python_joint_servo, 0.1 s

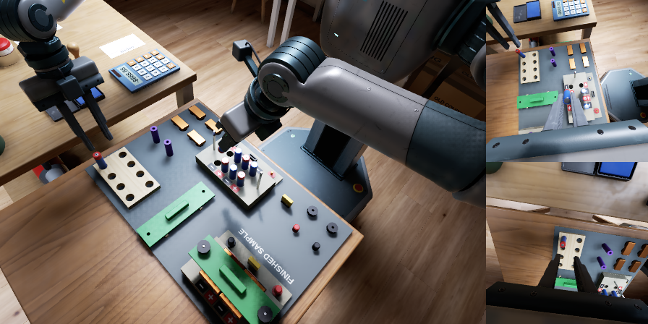R joints 95 34 -98 65 -70 80 -63, 750 -234 130, -2 27 -96, -100 -4 1, 34. L joints 99 29 -94 109 -79 65 -9, 558 -8 186, 2 -39 -92, -100 -3 -1, 17. Torso joints 575. Camera 825 264 662, -44 -37 -82, -73 68 8
right.servo_j([1.654, 0.585, -1.707, 1.135, -1.224, 1.389, -1.094])
right.gripper.move(0.034)
left.servo_j([1.736, 0.508, -1.632, 1.905, -1.377, 1.138, -0.165])
left.gripper.move(0.017)
torso.move(0.575)

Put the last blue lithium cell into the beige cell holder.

right.servo_j([1.694, 0.497, -1.826, 1.104, -1.338, 1.411, -1.033])
left.servo_j([1.799, 0.277, -1.718, 1.803, -1.391, 1.278, -0.036])
left.gripper.move(0.000)
